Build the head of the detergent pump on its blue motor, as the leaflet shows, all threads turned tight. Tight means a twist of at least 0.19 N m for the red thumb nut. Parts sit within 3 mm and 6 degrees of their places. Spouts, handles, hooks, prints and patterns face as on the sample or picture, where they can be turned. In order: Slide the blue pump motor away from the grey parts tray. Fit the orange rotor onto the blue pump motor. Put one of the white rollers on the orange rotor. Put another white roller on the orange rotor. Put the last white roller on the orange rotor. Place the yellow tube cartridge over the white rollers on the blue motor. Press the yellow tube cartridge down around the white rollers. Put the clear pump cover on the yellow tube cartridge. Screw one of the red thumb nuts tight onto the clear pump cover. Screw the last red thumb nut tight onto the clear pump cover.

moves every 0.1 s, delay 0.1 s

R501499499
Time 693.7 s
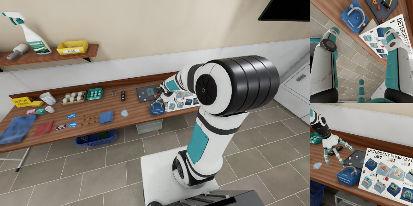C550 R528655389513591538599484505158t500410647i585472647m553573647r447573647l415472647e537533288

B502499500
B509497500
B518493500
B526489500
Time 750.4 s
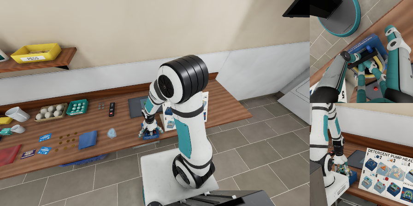C550 R493694341501600497481503598012t500485646i589471645m508511646r493511646l411471645e518541304

Rt500495500i502500499m504504500r496504500l498500499
Rt500490500i512496493m506508500r493509500l488496494
Rt500488500i513496492m507510500r492511500l487496492
Rt500488501i513496492m508510501r492511501l487496492
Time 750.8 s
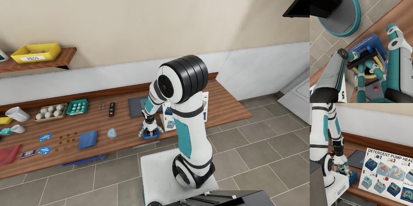C550 R493694341501600497481503598026t500477646i595469642m512516646r488516646l404469642e518541304

Rt500489501i511497492m507510501r493510501l488496491
Rt500490501i509497493m507509501r493509501l490497492
Rt500494500i508497494m506508500r494508500l493498494
Rm505507500r495507500l496499496
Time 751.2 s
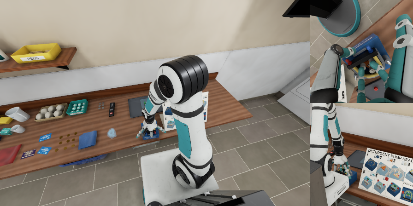C550 R493694341501600497481503598054t500464647i609465633m520527646r480528647l391464632e518541304

Rr496505500
Ri501500499m503504501
R501499500r495503501l499500499
Rl499500500
R501495500
R501490500499500500500m504502501r495502501
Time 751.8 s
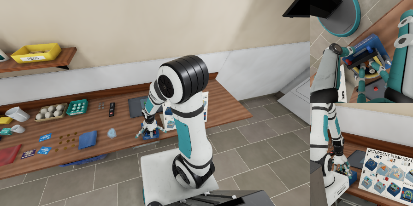C550 R493694341501600497481503598060t500462647i613463629m521532646r479531646l387463629e518541304

R501488502497501500500r495501501
R500489506496501499500m500499500r501498500
R499493509495501499500m498498500r503498500
R499497510496500500500
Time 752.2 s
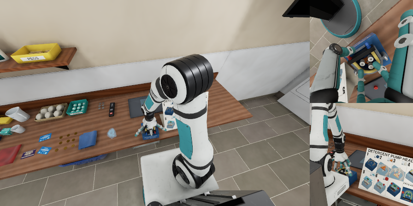C550 R492689343502600493482507598063t500462647i613463629m524533647r475532647l387464629e520540302

R499498510497500500500m498498500r502499500
R499499510497500500500
R499500510498501500500
R500502509498501500500
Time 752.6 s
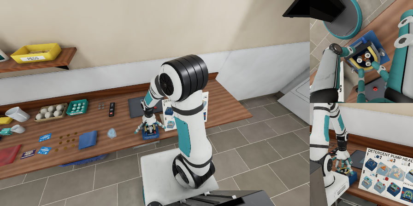C550 R491689347502599488482513598060t500462647i613463629m522530647r478531647l387464629e519542306

R500504506499500500500
R500505502
R501506500
R501506500
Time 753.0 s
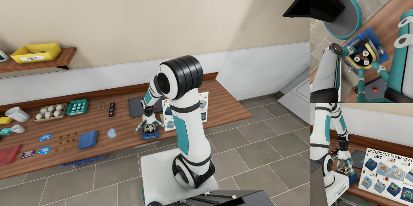C550 R491691349502599486482514597059t500462647i613463629m522530647r478531647l387464629e518544309

R501506501
R501507500m501502501
R501509499t500501500m502503501
R501510498500500500500m503505502r497504502
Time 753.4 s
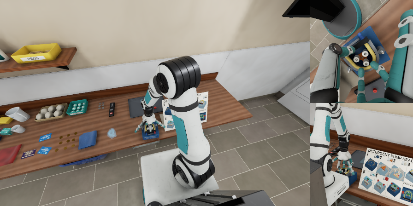C549 R491693350502599487482513598054t500461647i613463629m520527645r480527645l387464629e517545311

R502511497500500500500t500502500m504506502r496506503
R502513497501500500500m505507503r495508504
R502515497501500500500m505509503r494510504
R502516497500500500500m506510504r493512505
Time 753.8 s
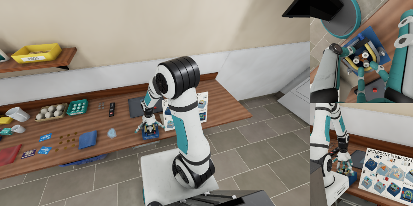C549 R490694350502599490482510598049t500462647i613463629m519525644r483523644l387464629e516545312

R502516498500500500500m508512505r490514505
Rm510514506r489516506
Rm511516506r487518506
Rt500497501m513518506r486519506
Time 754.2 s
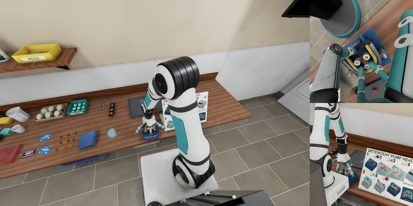C549 R490695349502600491482509598045t500465646i613463629m516523643r484523644l387464629e516545312

Rt500497502m514519507r485521506
R501509503t500496502m515521507r484523506
R501503503500500500500t500496502m517522507r482524506
R500497503502500500500m518523507r481525506
